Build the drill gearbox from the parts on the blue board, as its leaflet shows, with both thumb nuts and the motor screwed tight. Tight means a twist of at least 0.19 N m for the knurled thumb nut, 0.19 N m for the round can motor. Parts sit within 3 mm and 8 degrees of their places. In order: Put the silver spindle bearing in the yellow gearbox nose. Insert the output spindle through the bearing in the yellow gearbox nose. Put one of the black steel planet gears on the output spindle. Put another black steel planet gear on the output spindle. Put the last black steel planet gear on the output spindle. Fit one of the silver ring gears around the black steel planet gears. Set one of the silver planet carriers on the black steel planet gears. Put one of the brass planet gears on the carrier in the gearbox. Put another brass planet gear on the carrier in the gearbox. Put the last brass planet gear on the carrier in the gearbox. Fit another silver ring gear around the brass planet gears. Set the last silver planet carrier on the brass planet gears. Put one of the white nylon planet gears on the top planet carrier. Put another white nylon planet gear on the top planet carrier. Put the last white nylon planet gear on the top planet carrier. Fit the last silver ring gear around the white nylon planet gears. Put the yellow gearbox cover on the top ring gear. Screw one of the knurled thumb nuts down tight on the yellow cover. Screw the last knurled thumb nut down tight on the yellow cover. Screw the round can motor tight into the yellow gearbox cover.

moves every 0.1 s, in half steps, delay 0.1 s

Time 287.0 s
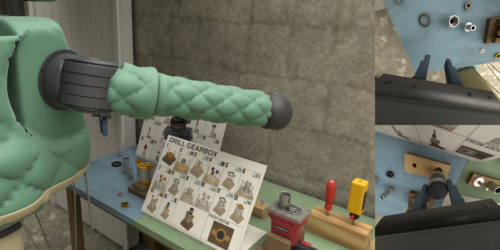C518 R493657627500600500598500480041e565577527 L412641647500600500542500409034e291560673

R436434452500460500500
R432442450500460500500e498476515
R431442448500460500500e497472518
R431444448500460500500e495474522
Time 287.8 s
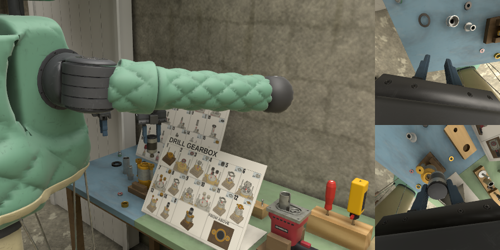C518 R466634607500600500593500536041e566565531 L412641647500600500542500409034e291560673

R472524477500478500500
R490518487
hold
hold
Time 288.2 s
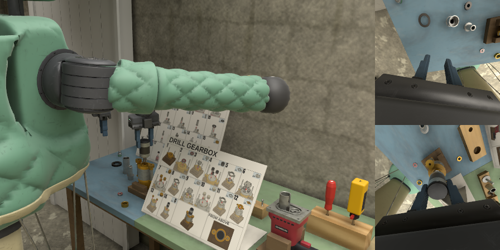C518 R461637603501600500588499547041e564566534 L412641647500600500542500409034e291560673

hold
hold
R497506499
R498516501
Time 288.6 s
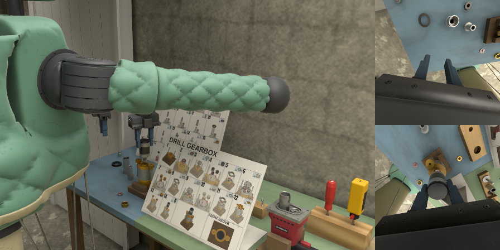C518 R461637603501600500588499547041e564566534 L412641647500600500542500409034e291560673

R499518498
R501512497
R501512497
R501512497
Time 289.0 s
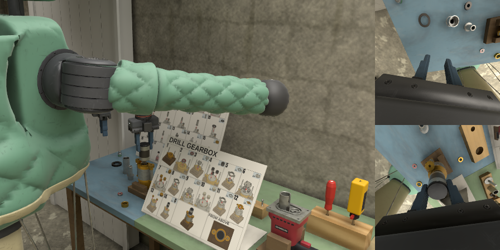C518 R460641604501600500588499547041e564569535 L412641647500600500542500409034e291560673

R501514497
R501514497
R501508497
hold
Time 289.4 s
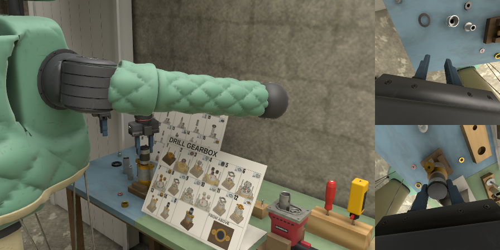C518 R461645604501600500588500547041e564571535 L412641647500600500542500409034e291560673

hold
R499498498501540502500
R499498498501580502500e499526491
R499498498501598502500
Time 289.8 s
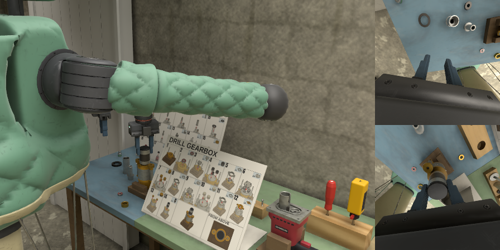C518 R461645604501600500595500531041e563572534 L412641647500600500542500409034e291560673

R499498498501602502500
R499498498501604502500e497536488
R499498498501602502500
R499498498500602500500
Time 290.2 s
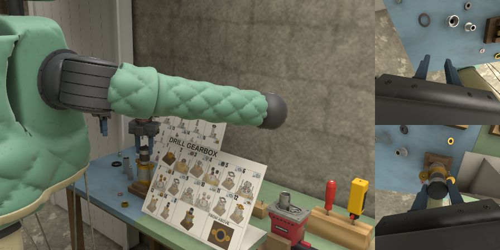C518 R461645604500600499592500461041e563578532 L412641647500600500542500409034e291560673

R499498498500604500500e494540490
R499498498502602499500
R499498498502600499500e495532491
R501498497500602500500
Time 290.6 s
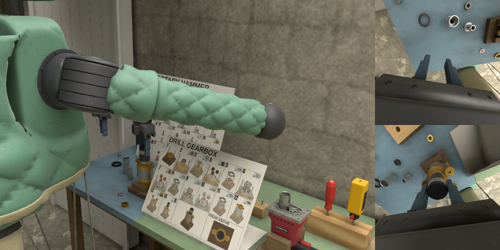C518 R461645604500600500543500410041e562586530 L412641647500600500542500409034e291560673

R501498497500596500500
R501498497500560500500
R501498497500524500500
hold
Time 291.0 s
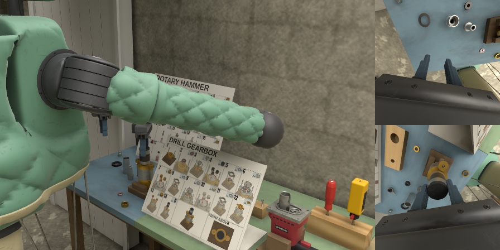C518 R461645604500600500490500400041e561592528 L412641647500600500542500409034e291560673

hold
R499500498500456500510e504484507
R501500497500410500506
R501502497500390500500e508460514
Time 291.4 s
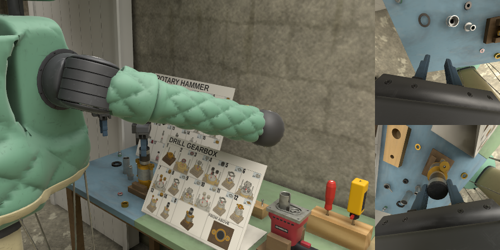C518 R461645604500600500509500400041e561591528 L412641647500600500542500409034e291560673

R501502497500386500500
R501502497500386500500
R501502497500384500500e504464514
R499502498500388500500
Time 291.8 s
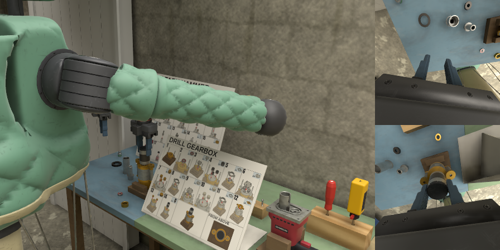C518 R461645604500600499578500437047e562583531 L412641647500600500542500409034e291560673

R499498498500386500500
R500496496500386500500e504466511
R500496496501388502500
R501496497500386500500e502460515
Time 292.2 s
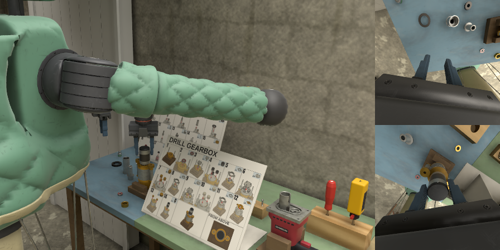C518 R461645604500600500599500514047e563576533 L412641647500600500542500409034e291560673

R501498497500388500500
R502498499500388500500
R501498497500386500500e498470513
R501498497500386500500
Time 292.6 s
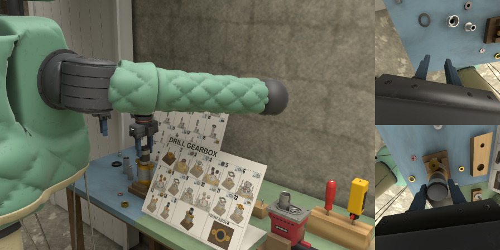C518 R461646604500600500559500581047e564568535 L412641647500600500542500409034e291560673

R499498498500388500500e498466515
R499498498500388500500
R501496497500388500500
R500498496500388500500e499472510
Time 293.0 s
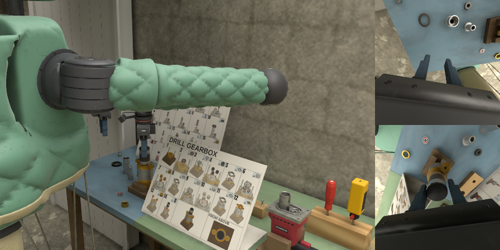C518 R460646604500600500482500598047e563561538 L412641647500600500542500409034e291560673

R501498497501388502500
R501498497500386500500e495468515
R501498497500388500500
R499496498500386500500
